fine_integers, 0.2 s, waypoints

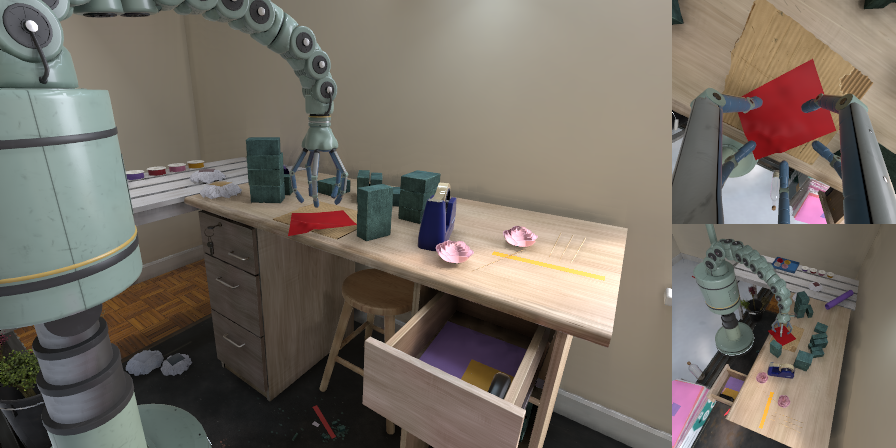R 605 -128 233, -1 0 -100, -40 -91 1, 97, tips 0 -61 191, 49 -16 191, 30 41 191, -30 42 191, -49 -16 191. Camera -151 -786 523, 74 58 -34, 62 -78 0
60499,-12778,23332,30697,-6482,-120,9682,0,-6121,19144,4904,-1593,19108,3007,4139,19123,-3024,4163,19112,-4880,-1586,19115

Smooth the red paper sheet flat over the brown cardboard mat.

60482,-12736,21795,30715,-6484,-20,10049,0,-5673,19145,5316,-1760,19102,3349,4509,19117,-3351,4512,19107,-5294,-1753,19109
